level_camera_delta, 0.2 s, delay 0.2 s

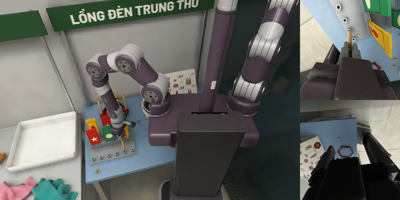R 503 756 832, 0 100 0, 35 0 -94, 94. L -214 986 727, 1 100 0, 38 0 93, 13. Base. Camera 1140, -3 69 72, 100 5 0

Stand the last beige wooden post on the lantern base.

R501500500500500500500 L496403510500504500487 B500500500
